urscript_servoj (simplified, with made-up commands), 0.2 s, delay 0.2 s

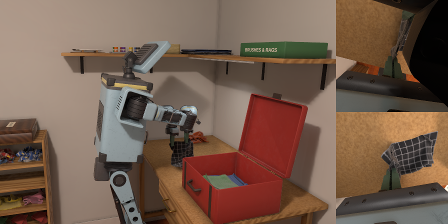R joints 79 -9 -85 64 -109 89 69, 428 112 154, -2 -1 -100, 7 -100 1, 2. L joints 64 33 -77 120 62 -98 87, 324 111 142, 0 -1 -100, 9 -100 1, 2. Torso joints 517. Base. Camera -305 -1677 767, 31 93 -21, 95 -31 2
right: servoj([1.3838, -0.1558, -1.4908, 1.1239, -1.8972, 1.5604, 1.1956])
right: rq_move(249)
left: servoj([1.1117, 0.5836, -1.3384, 2.1017, 1.0899, -1.7075, 1.5146])
left: rq_move(250)
set_torso([0.517])
set_base([0.000, 0.000, 0.0000])

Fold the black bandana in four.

right: servoj([1.3564, -0.0194, -1.4788, 1.2821, -1.9075, 1.5220, 1.2250])
right: rq_move(246)
left: servoj([1.1344, 0.4439, -1.3744, 2.0055, 1.0786, -1.7720, 1.5477])
left: rq_move(255)
set_base([0.000, 0.000, -0.0005])
